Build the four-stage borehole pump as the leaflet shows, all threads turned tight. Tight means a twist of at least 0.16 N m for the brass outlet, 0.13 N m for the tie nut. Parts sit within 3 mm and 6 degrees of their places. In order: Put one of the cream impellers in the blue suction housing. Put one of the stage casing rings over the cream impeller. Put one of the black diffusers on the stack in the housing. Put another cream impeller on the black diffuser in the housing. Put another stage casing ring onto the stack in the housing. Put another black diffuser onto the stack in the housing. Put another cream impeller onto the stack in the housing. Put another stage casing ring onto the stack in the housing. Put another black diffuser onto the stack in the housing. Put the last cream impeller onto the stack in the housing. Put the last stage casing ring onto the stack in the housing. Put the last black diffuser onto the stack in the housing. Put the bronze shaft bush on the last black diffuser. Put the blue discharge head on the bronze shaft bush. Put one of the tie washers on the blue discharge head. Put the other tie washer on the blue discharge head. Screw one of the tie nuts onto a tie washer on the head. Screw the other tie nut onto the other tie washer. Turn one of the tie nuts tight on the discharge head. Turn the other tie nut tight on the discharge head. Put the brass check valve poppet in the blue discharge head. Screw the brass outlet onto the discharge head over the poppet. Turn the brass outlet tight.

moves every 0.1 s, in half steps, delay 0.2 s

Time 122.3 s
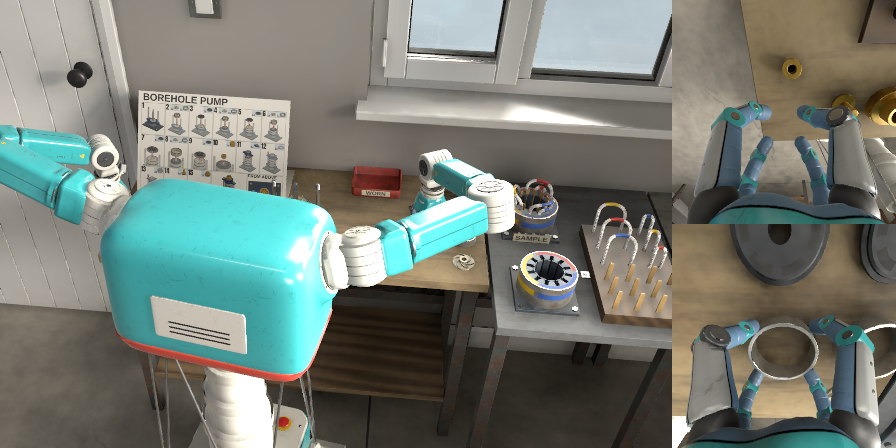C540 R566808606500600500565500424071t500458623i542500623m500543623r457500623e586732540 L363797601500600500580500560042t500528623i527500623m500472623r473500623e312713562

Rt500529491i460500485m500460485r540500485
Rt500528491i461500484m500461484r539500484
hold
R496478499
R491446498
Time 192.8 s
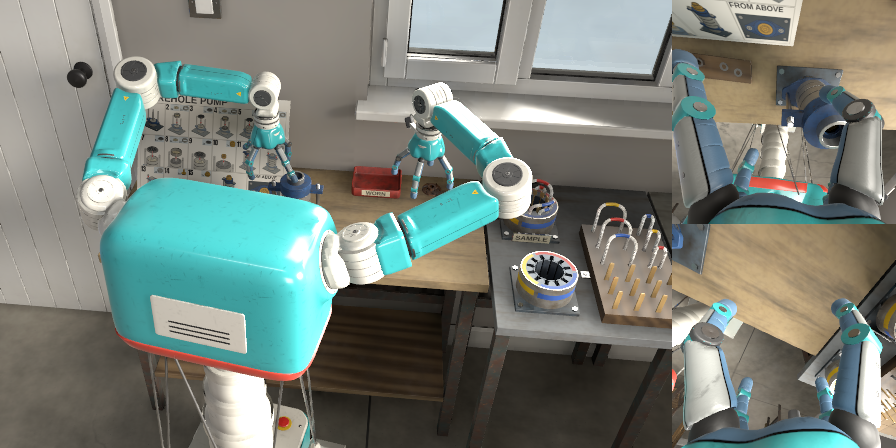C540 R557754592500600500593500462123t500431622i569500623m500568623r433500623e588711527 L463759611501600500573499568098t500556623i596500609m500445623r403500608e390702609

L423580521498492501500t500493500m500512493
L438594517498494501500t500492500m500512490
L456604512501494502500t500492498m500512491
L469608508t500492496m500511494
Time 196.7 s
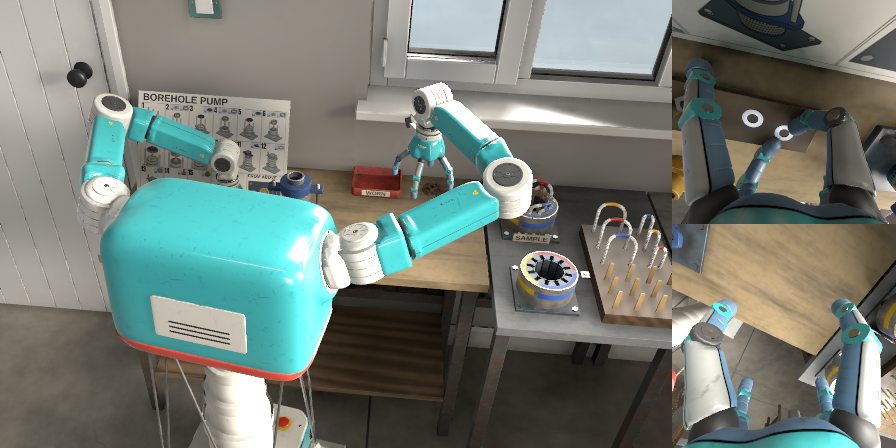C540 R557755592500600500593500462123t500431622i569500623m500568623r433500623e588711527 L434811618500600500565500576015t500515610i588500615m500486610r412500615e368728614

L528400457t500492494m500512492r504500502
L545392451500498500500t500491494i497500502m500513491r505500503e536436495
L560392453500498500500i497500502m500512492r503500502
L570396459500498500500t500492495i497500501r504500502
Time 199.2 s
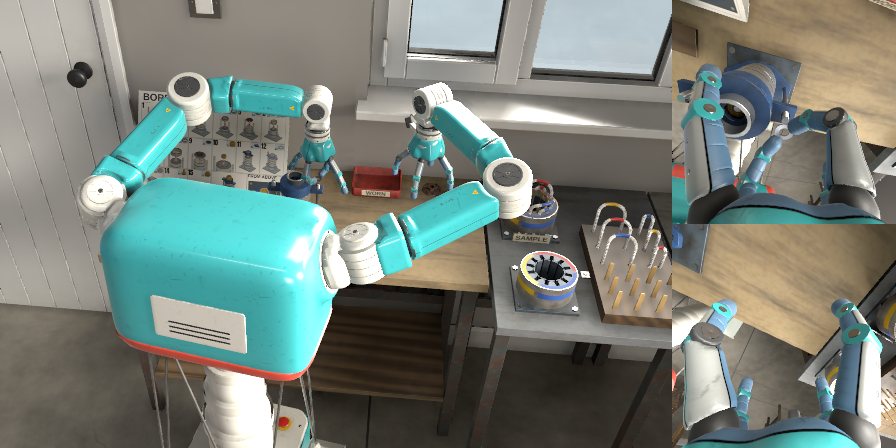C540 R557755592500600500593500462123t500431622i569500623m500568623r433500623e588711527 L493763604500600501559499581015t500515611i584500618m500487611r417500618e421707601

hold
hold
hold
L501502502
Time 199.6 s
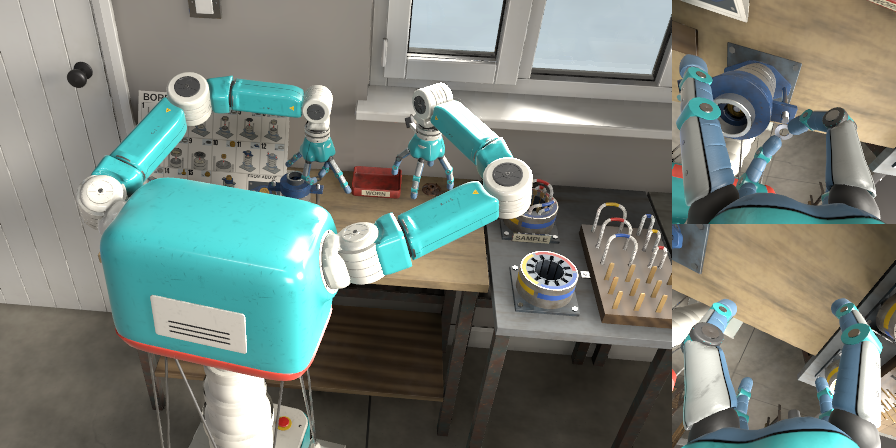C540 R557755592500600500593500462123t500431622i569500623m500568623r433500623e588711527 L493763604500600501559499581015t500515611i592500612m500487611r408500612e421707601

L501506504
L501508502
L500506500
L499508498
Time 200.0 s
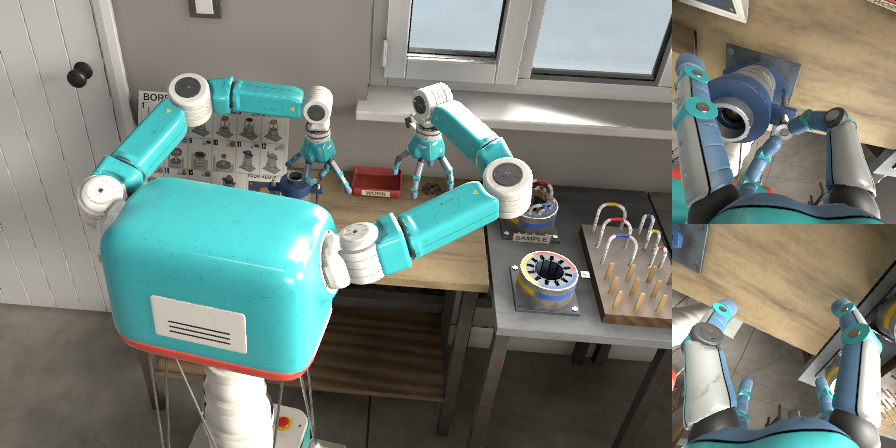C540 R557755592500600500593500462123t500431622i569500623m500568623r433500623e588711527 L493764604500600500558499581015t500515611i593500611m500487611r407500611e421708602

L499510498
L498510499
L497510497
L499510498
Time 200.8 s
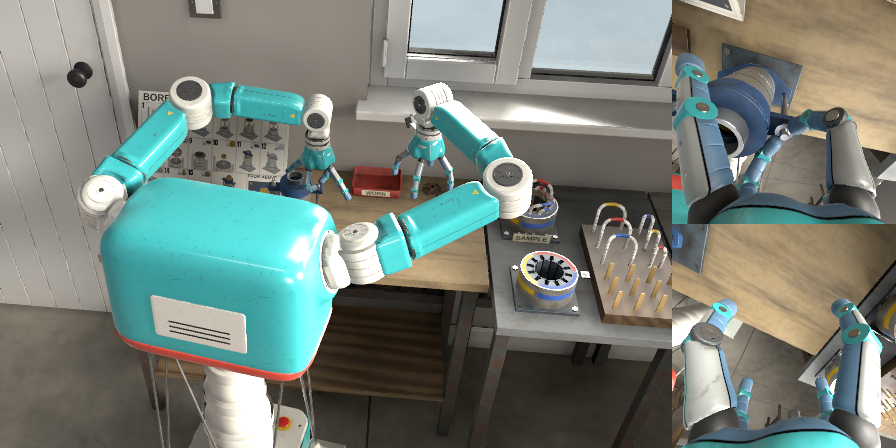C540 R557755592500600500593500462123t500431622i569500623m500568623r433500623e588711527 L493770604500600501559500581015t500515611i593500611m500487611r407500611e421710602

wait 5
Lt500497498i502500498m500505497r497500498
Lt500499499i501500499m500502499r499500499
Lt500501500i500500501m500499500r501500500
Lt500502500m500498500r501500501
Lt500504500m500496500
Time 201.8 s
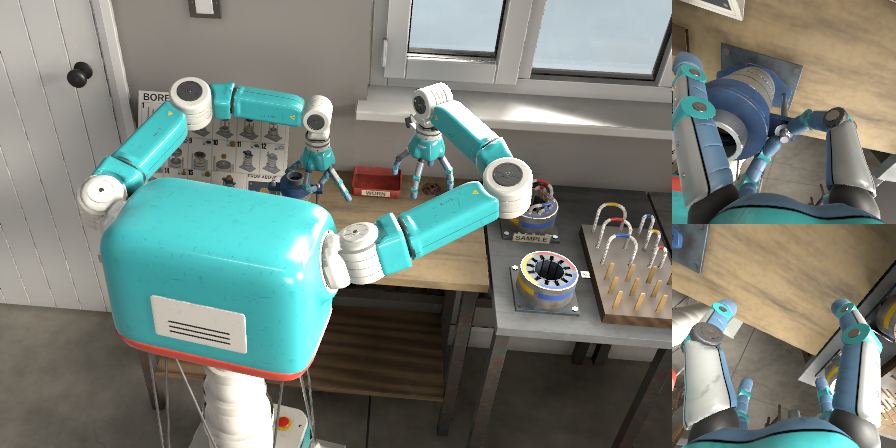C540 R557755592500600500593500462123t500431622i569500623m500568623r433500623e588711527 L493770604500600501559499581015t500515611i594500610m500487611r406500610e421711603

Lt500506500i500500499m500493500r499500499
Lt500504500i504500496r499500499
Lr498500498
Li505500495
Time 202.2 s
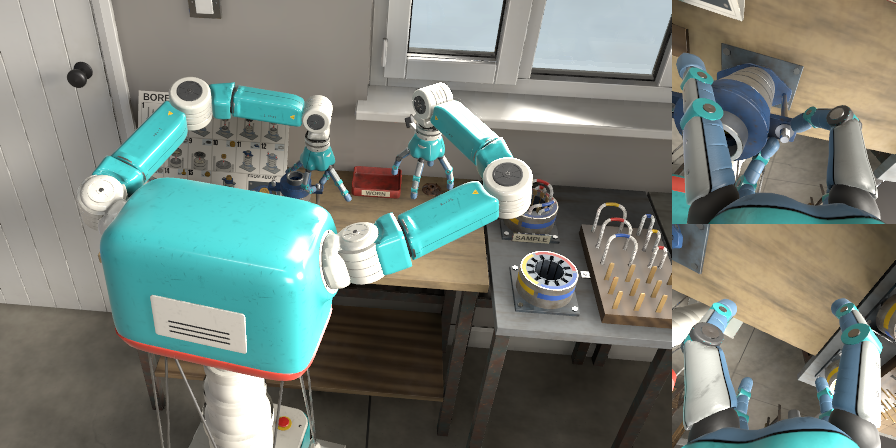C540 R557755592500600500593500462123t500431622i569500623m500568623r433500623e588711527 L493770604500600501559499581024t500520611i593500611m500482611r407500611e421711603

Lr498500498
L499492498i505500495
L499458498i504500496
L492424502i503500497
L456418512500498500500
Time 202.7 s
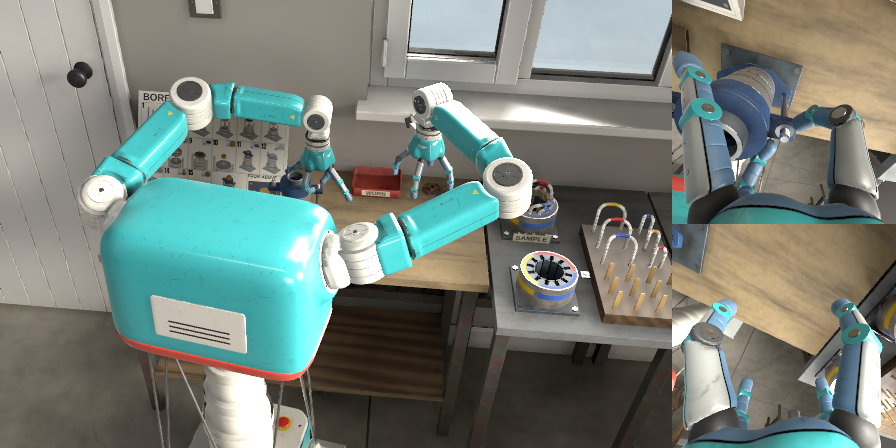C540 R557755592500600500593500462123t500431622i569500623m500568623r433500623e588711527 L493770604500600501559500581028t500521611i595500610m500479611r404500609e421710602

L413432523
L384466531498498501500e388468530
L374496534498496501500e375486529
L374520532
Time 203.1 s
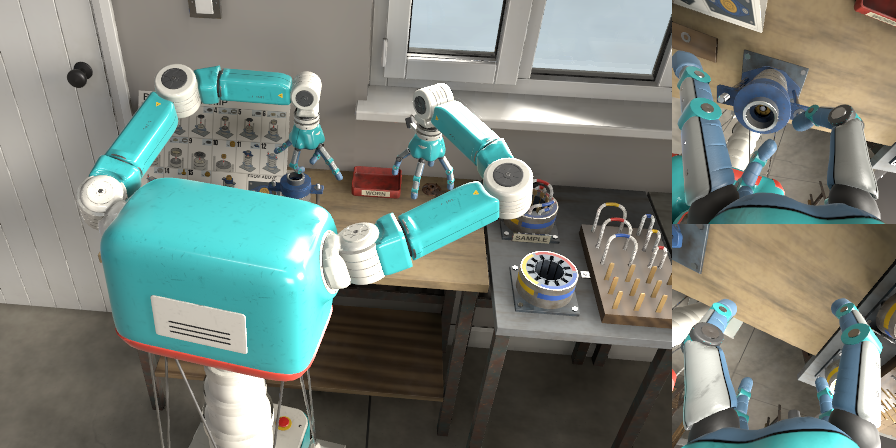C540 R557755592500600500593500462123t500431622i569500623m500568623r433500623e588711527 L483755607500600501558499582028t500521611i595500610m500479611r404500608e411702604

L376536533501498502500
L382554532501498502500
L390568530500498500500
L401582525500498500500
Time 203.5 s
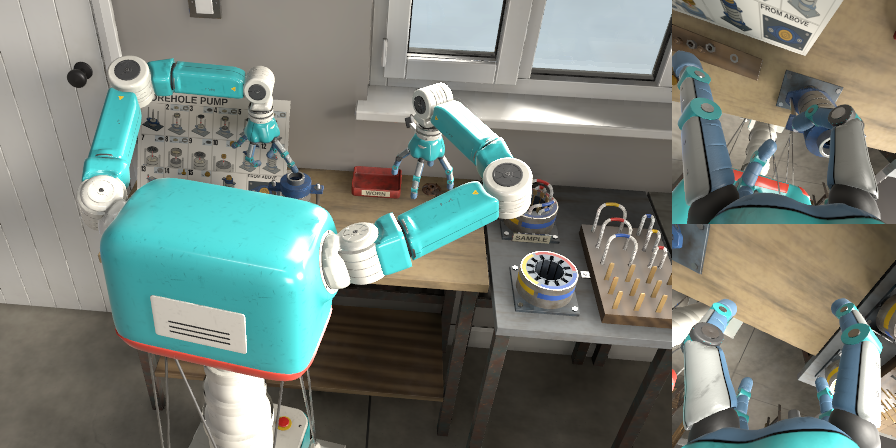C540 R557755592500600500593500462123t500431622i569500623m500568623r433500623e588711527 L456758614500600500556500583028t500521611i595500610m500479611r404500608e384702609

L414596521500498500500
L434610518
L452616513501498502500e474552505
L472602505
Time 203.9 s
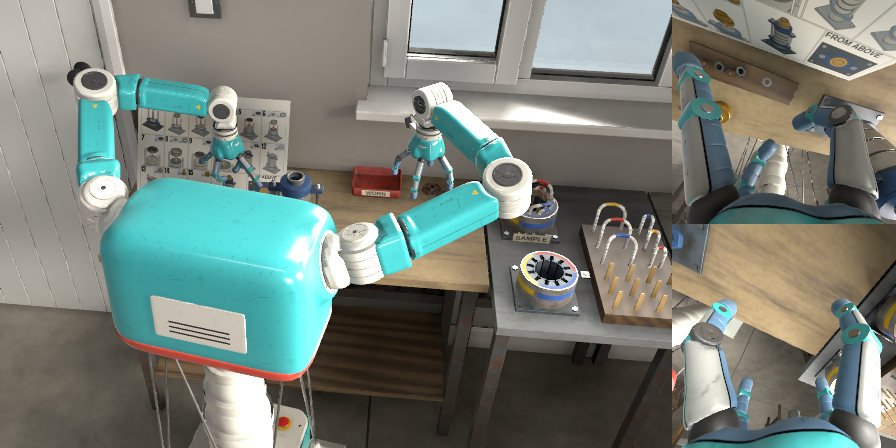C540 R557755592500600500593500462123t500431622i569500623m500568623r433500623e588711527 L434777620501600500555500584028t500521611i595500610m500479611r404500608e363711610

L487580499
L496544499
hold
hold
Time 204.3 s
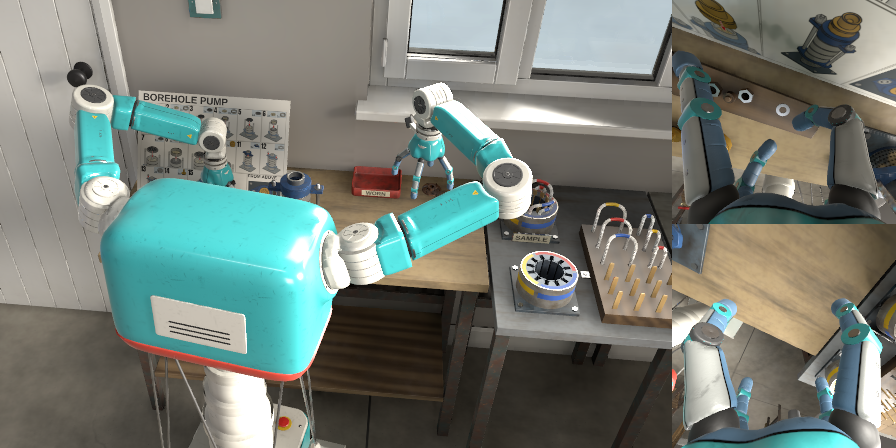C540 R557755592500600500593500462123t500431622i569500623m500568623r433500623e588711527 L427799622500600500554500584028t500521611i595500610m500479611r404500608e360722611

L499496498
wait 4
L497522497499498498500
L497544495
L497546495
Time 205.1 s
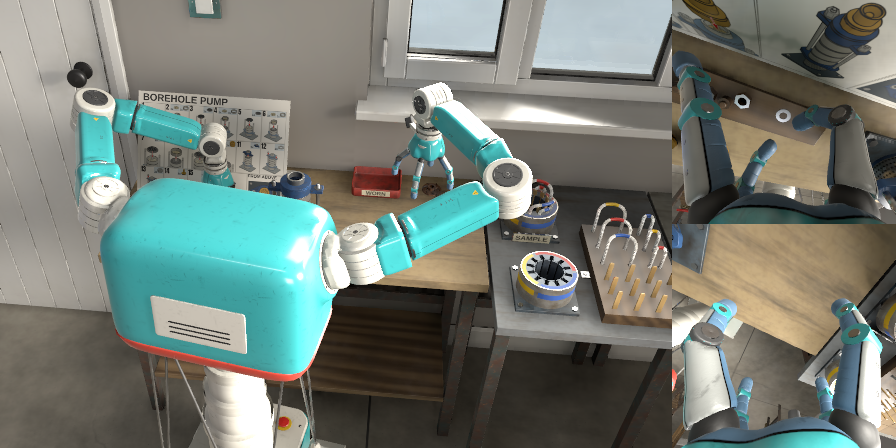C540 R557755592500600500593500462123t500431622i569500623m500568623r433500623e588711527 L427801622500600500554500584028t500521611i595500610m500479611r404500608e360723611

L499532498500500500500
L499516498
L499502498
hold
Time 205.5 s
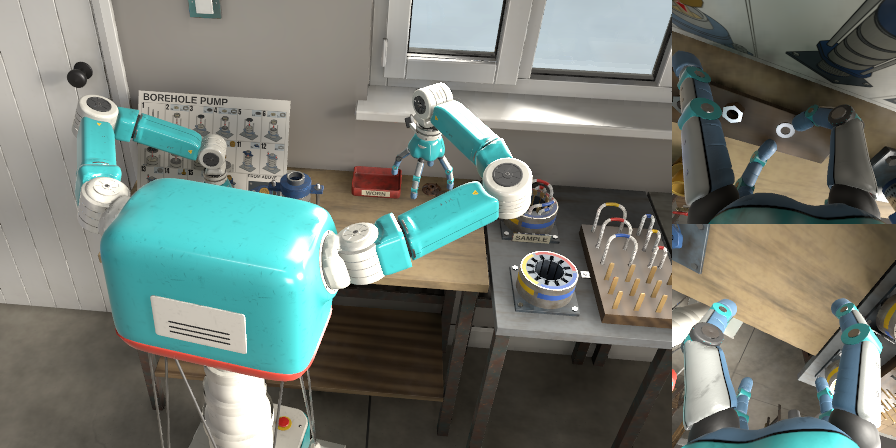C540 R557755592500600500593500462123t500431622i569500623m500568623r433500623e588711527 L426810622500600500553500585028t500521611i595500610m500479611r404500608e360728612

hold
Lt500496500i501500499m500505500
hold
Lt500496500
Lt500497501m500504501
Lt500497501m500504501
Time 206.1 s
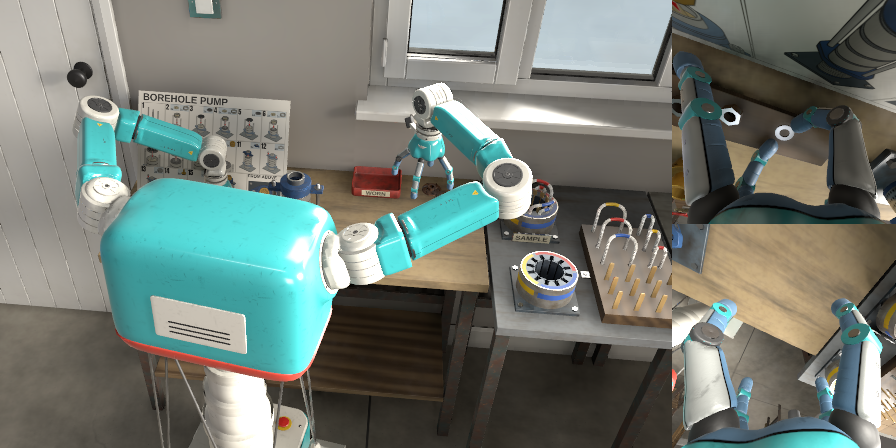C540 R557755592500600500593500462123t500431622i569500623m500568623r433500623e588711527 L426811622501600500553500585022t500518611i594500610m500482611r404500608e360729612

Lt500501500m500500501
Lt500499499i501500499m500504498r501500501
Lt500497498i498500501m500505497r503500503
Li496500503r505500504
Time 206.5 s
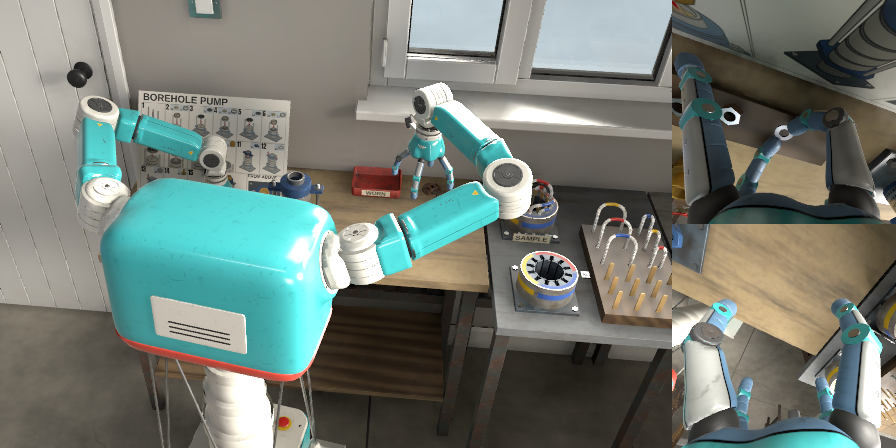C540 R557755592500600500593500462123t500431622i569500623m500568623r433500623e588711527 L426811622501600500553500585015t500515610i594500611m500486611r404500608e360729612

Li496500503r505500504
Li498500502r505500504
Lr505500504
Lr506500504
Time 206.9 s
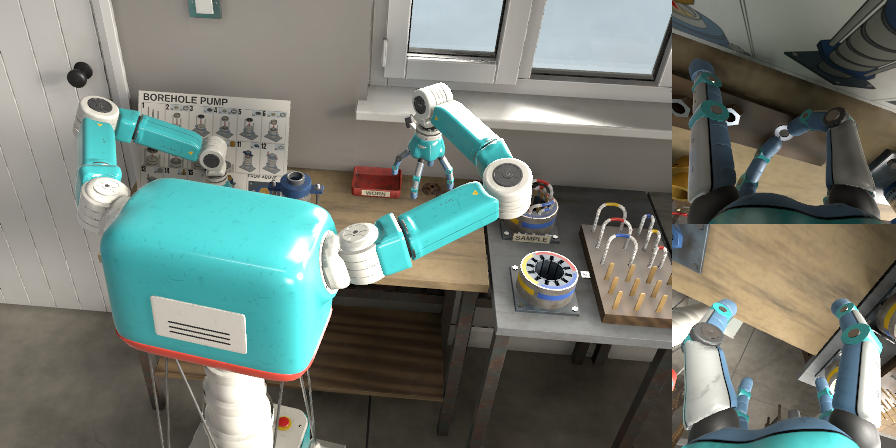C540 R557755592500600500593500462123t500431622i569500623m500568623r433500623e588711527 L426811622501600500553500585014t500514610i588500616m500487610r408500612e360729612

L499478498t500495497m500508495r506500504
L499442498t500493496i499500500m500512493r506500504
L505404497t500492495i498500501m500512492r506500503
L515378494i496500502r506500503e499434490
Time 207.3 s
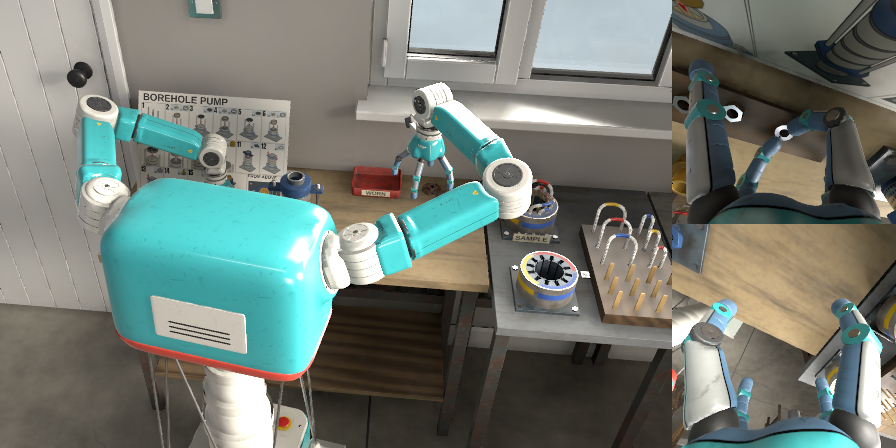C540 R557755592500600500593500462123t500431622i569500623m500568623r433500623e588711527 L426808622500600500553500585014t500514610i587500616m500487610r415500617e360728612

L528370488498502501500i494500503r505500503e512430491
L543374482i494500503r505500502e529438494
L560386476500504500500t500492495i494500503m500511493r504500502e549446497
L579398470i494500503
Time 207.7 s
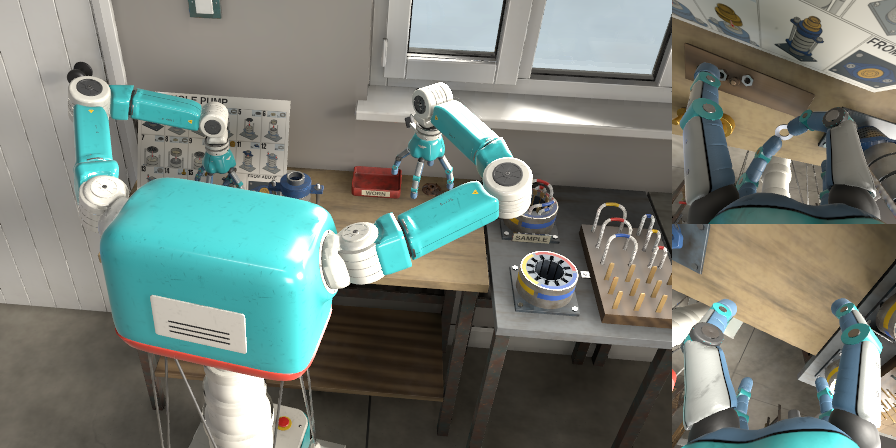C540 R557754592500600500593500462123t500431622i569500623m500568623r433500623e588711527 L430785620501600500554500584014t500514611i583500618m500487611r421500620e360715610

L596420464500504500500t500493495
L608442456500504500500m500510493
L601472458500504500500t500494496m500509494
L582498467500504500500t500495496
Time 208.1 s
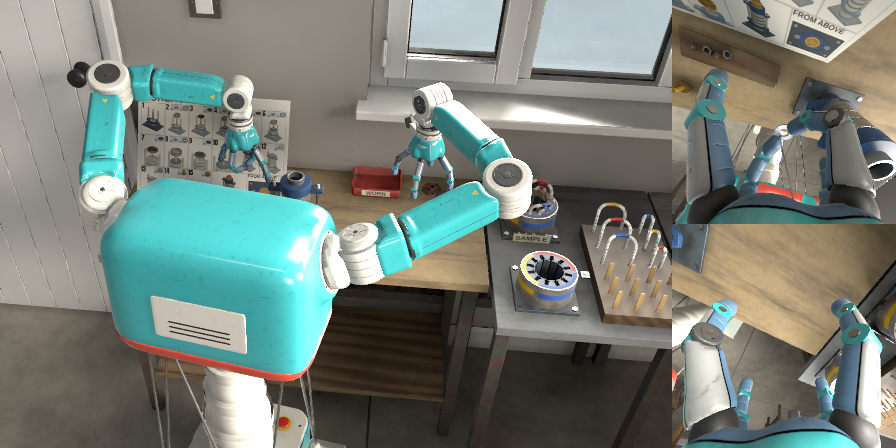C540 R557755592500600500593500462123t500431622i569500623m500568623r433500623e588711527 L446764614501600500556500583013t500514611i577500621m500487611r424500622e374704610

L552510478t500495497m500508495
L522506490
hold
hold
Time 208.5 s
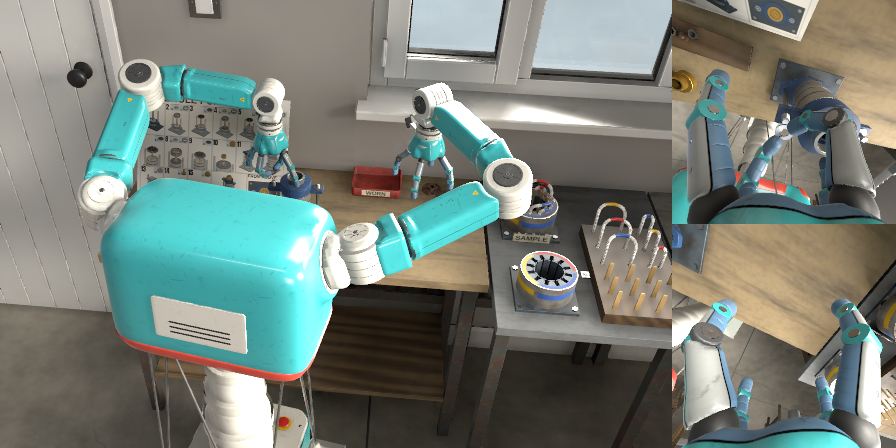C540 R557755592500600500593500462123t500431622i569500623m500568623r433500623e588711527 L464762608500600499558500581013t500514611i576500622m500487611r424500622e392703609

hold
Li508500496r492500496
hold
Li508500496r492500496
Li508500495r492500495
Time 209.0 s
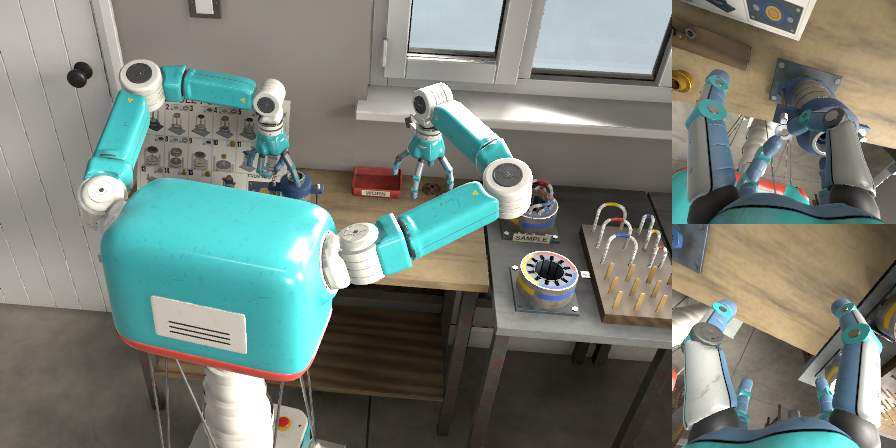C540 R557755592500600500593500462123t500431622i569500623m500568623r433500623e588711527 L465762607500600500558500581013t500514611i577500621m500487611r423500621e393703609

Li508500495r492500495
Lr493500495
Li505500496r494500496
Lr496500497
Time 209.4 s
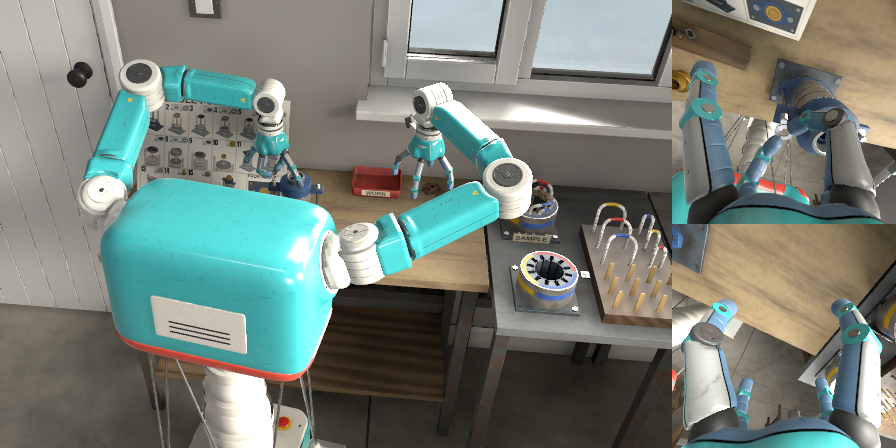C540 R557755592500600500593500462123t500431622i569500623m500568623r433500623e588711527 L465762607500600500558500581013t500514611i586500616m500487611r414500617e393703609

hold
hold
L499510496
L498524494
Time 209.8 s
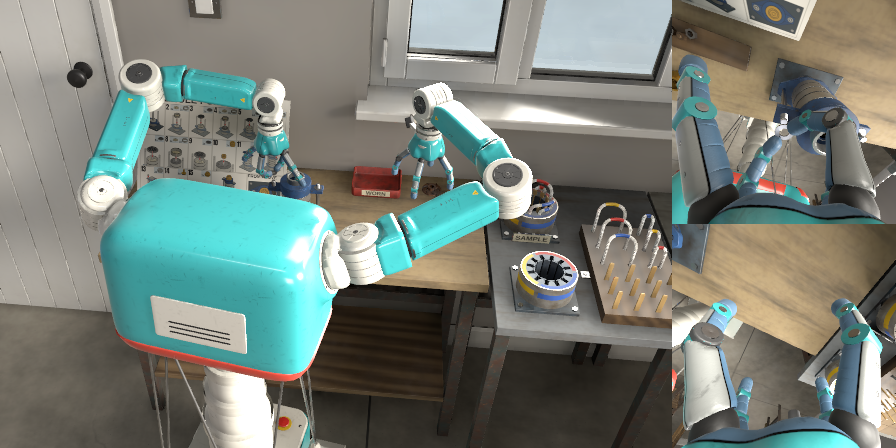C540 R557755592500600500593500462123t500431622i569500623m500568623r433500623e588711527 L465762608500600500558500581013t500514611i591500612m500487611r407500611e393704609

L498522494502502499500
L499514496
L499510498
L499510498
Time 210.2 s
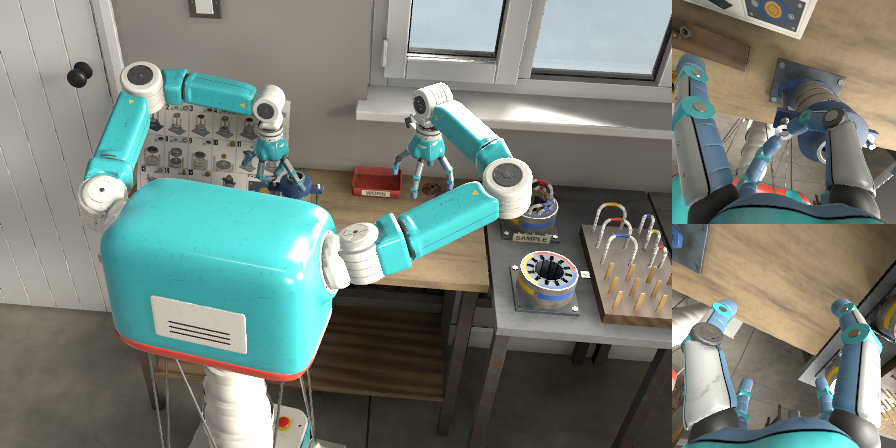C540 R557755592500600500593500462123t500431622i569500623m500568623r433500623e588711527 L465766607501600500559500581013t500514611i592500612m500487611r407500611e393705610

L499510498
L499510498
L499508498
L499504498
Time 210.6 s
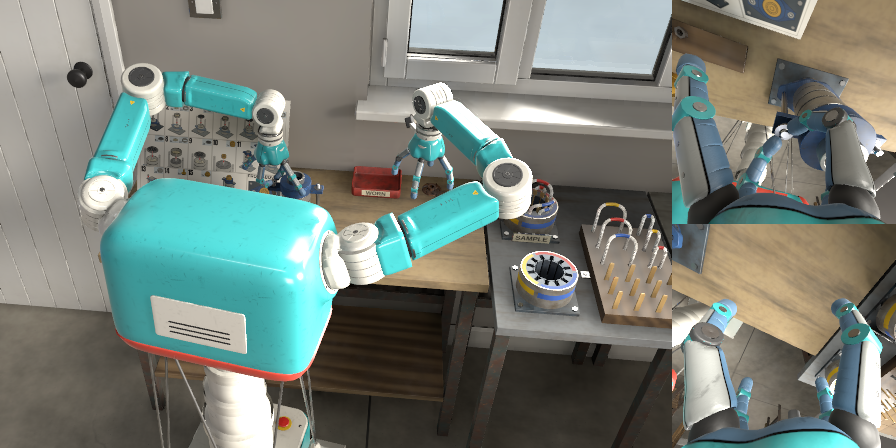C540 R557755592500600500593500462123t500431622i569500623m500568623r433500623e588711527 L465768607501600500559499581013t500514611i592500612m500487611r407500611e393707611

hold
hold
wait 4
Lt500497499i503500498m500504498r499500499
Lt500501500i499500500m500501500r499500500
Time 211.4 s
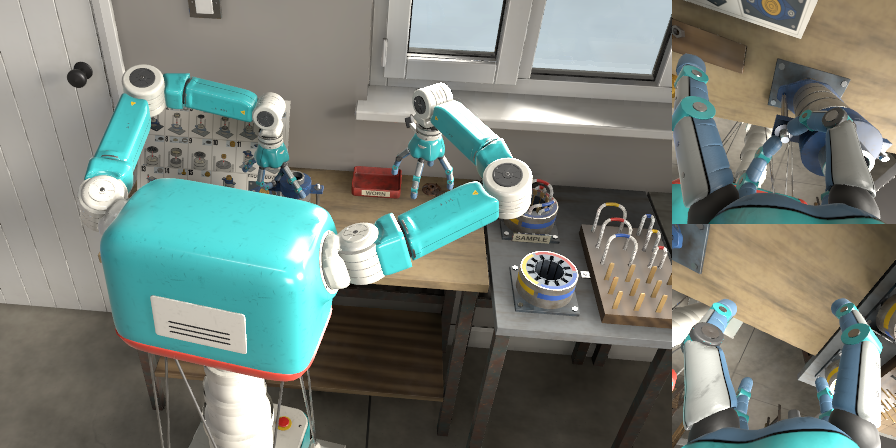C540 R557755592500600500593500462123t500431622i569500623m500568623r433500623e588711527 L465770607501600500559499581013t500514611i592500612m500487611r407500611e393707611

Lt500502500i499500501m500498500
Lt500503500m500497500
Lt500504500i501500499m500494500
Li502500498r498500499
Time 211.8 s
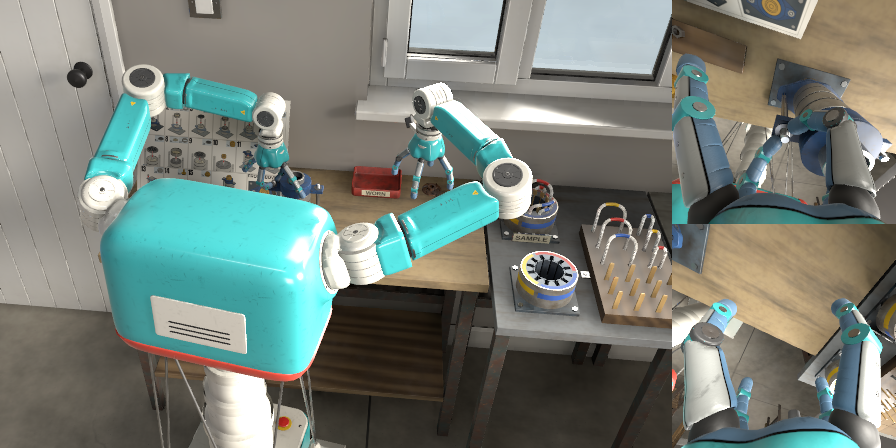C540 R557755592500600500593500462123t500431622i569500623m500568623r433500623e588711527 L465770607501600500559499581014t500515611i592500612m500487611r407500611e393707611

Li503500497r498500498
Lr498500498
L499478498i502500498
L499440498
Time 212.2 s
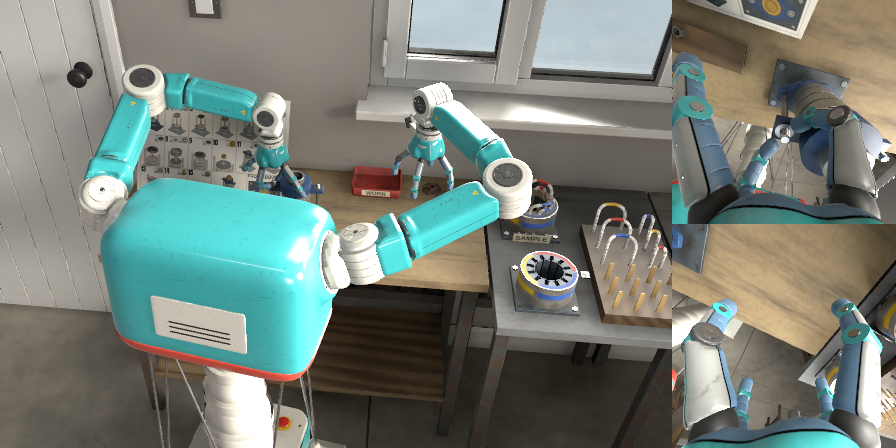C540 R557755592500600500593500462123t500431622i569500623m500568623r433500623e588711527 L465770607501600500559499581023t500518611i594500610m500482611r405500610e393707611

L477418508500488500500i501500500
L436422523500466500500e434454487
L415448531498456501500
L422482527499458502500
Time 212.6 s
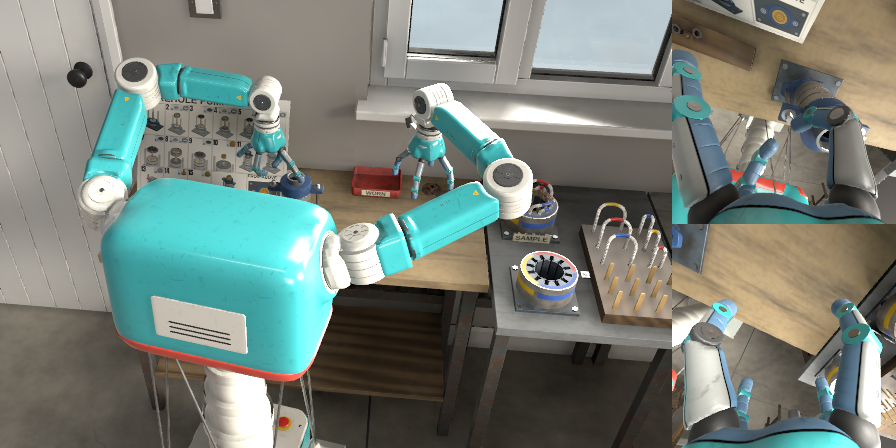C540 R557755592500600500593500462123t500431622i569500623m500568623r433500623e588711527 L461758608501600500553499585024t500519611i596500608m500481611r404500609e391702609

L451502517501470502500
L479502508
hold
hold
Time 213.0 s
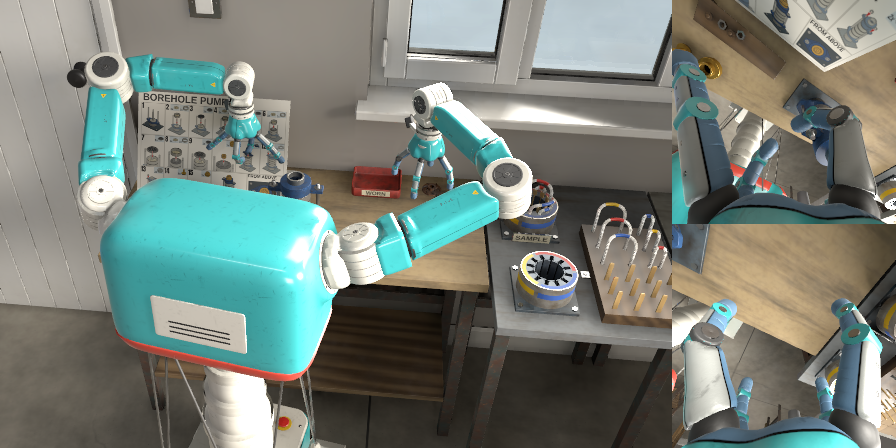C540 R557755592500600500593500462123t500431622i569500623m500568623r433500623e588711527 L447755614500600500528500596024t500519611i596500609m500481611r404500609e376698607

hold
Lt500502502m500498502
Lt500513509m500486509
Lt500531514m500467514
Lt500546510m500453510
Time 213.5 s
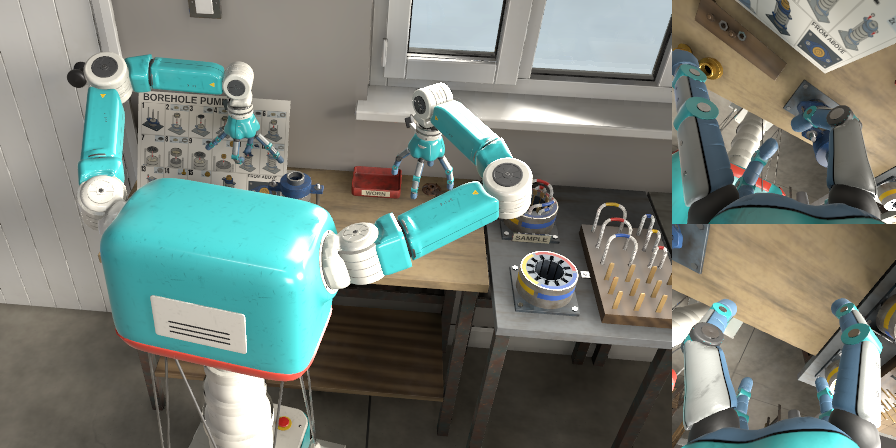C540 R557755592500600500593500462123t500431622i569500623m500568623r433500623e588711527 L447755614500600500529500596024t500519612i596500609m500481611r404500609e375698607

Lt500540503m500458503
L499498498t500526498
hold
hold
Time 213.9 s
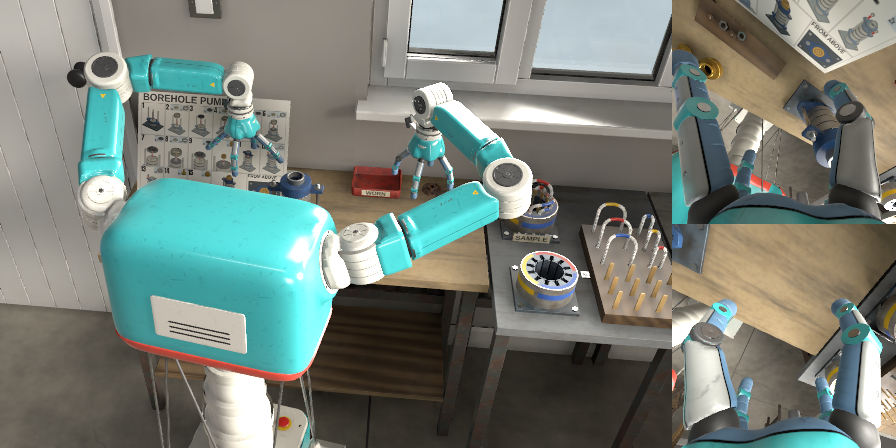C540 R557755592500600500593500462123t500431622i569500623m500568623r433500623e588711527 L447755614500600500529500596119t500566625i596500609m500434625r404500609e375698607

hold
L479520506500486500500t500491500m500508500
L456548514500470500500t500487500m500512500
L435570520500464500500m500511500
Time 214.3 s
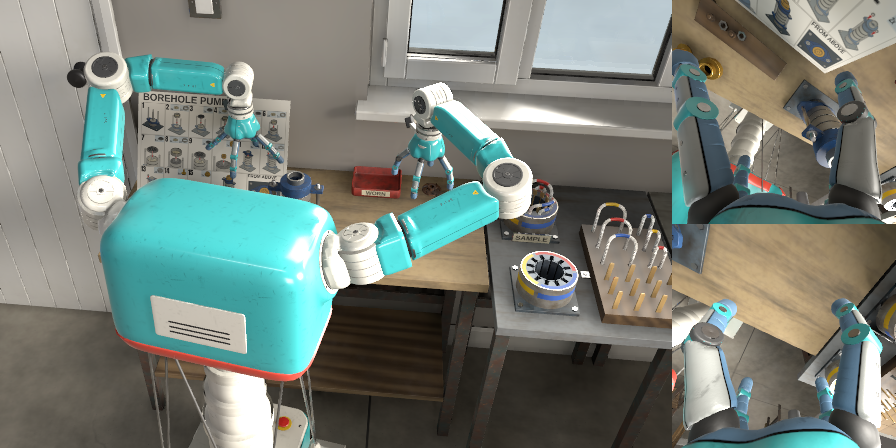C540 R557755592500600500593500462123t500431622i569500623m500568623r433500623e588711527 L447755614500600500529500596126t500573623i596500609m500427623r404500609e375698607

L426582524500464500500t500491499m500510499
L424588525500466500500t500494499m500510499
L423590523500466500500t500495500m500511500
L425590522501466502500t500495500m500512500
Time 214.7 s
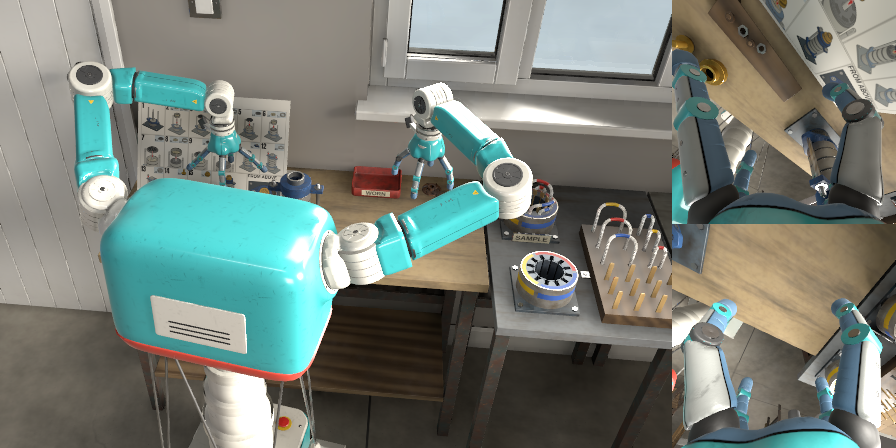C540 R557755592500600500593500462123t500431622i569500623m500568623r433500623e588711527 L432772619500600500501500600103t500558623i596500609m500442623r404500609e364704608

L430586523501466502500t500493500m500512500e457536493
L445574517500470500500t500492500m500512500e469528494
L461556510500476500500t500492500m500512500
L483530505500486500500t500492500m500512500
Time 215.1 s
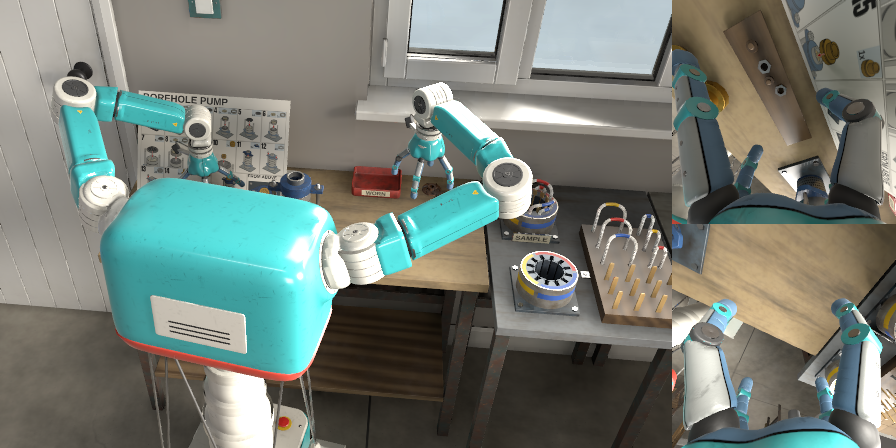C540 R557754592500600500593500462123t500431622i569500623m500568623r433500623e588711527 L417792624500600500475500597082t500551623i596500609m500456623r404500609e352713606

Lt500493500m500512500
L499498498t500490500m500512500
Lt500488500m500511500
Lt500488500m500505500
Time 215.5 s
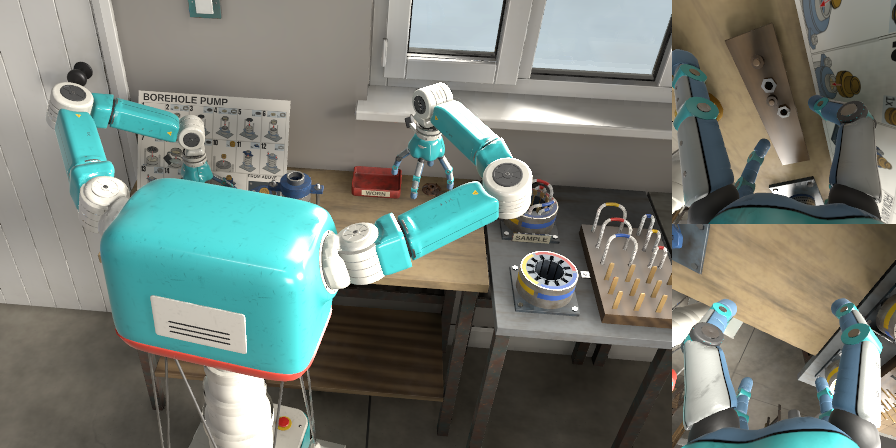C540 R557755592500600500593500462123t500431622i569500623m500568623r433500623e588711527 L413798625500600500467500594062t500543623i596500609m500467623r404500609e349717606

Lt500488500m500504500
Lt500497500m500503499
Lt500496498i499500501m500511496r501500501
Lt500497500i500500499m500501500r499500500
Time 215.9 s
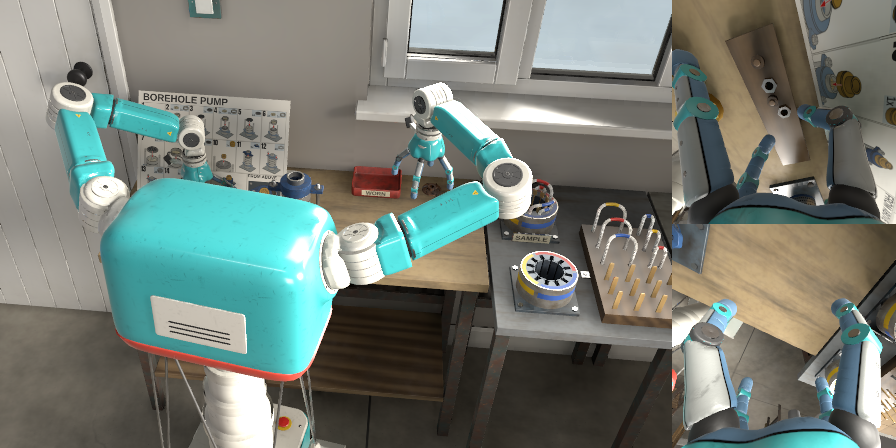C540 R557755592500600500593500462123t500431622i569500623m500568623r433500623e588711527 L413798625500600500467500594037t500527623i596500609m500477623r404500609e349717606

Lt500493498i499500500m500506498r501500501
Lt500490497i497500502m500510496r504500503
L499500498t500501501i502500498m500498501r499500500
L501522498t500498500i503500497m500503499r500500501
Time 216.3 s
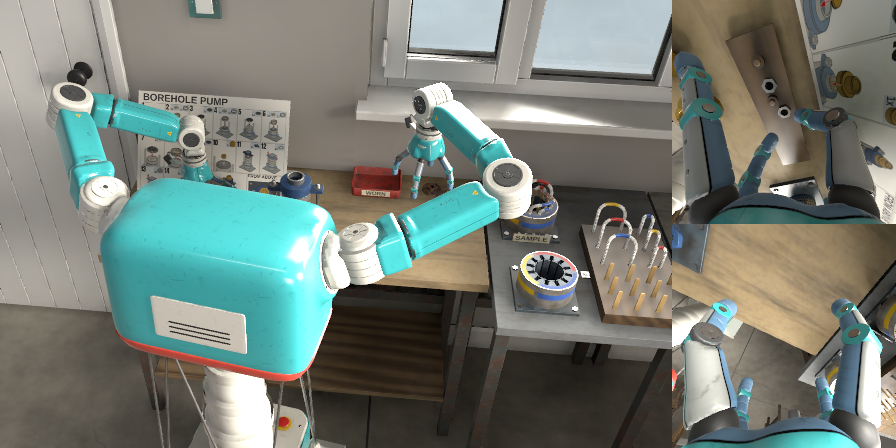C540 R557755592500600500593500462123t500431622i569500623m500568623r433500623e588711527 L413798625500600500467500594026t500522622i593500611m500483622r404500609e349717606

L501544496500498500500t500503502i504500497m500491503r497500498
L499544496
L499532496502500499500t500501501m500494502
L499516498i503500497
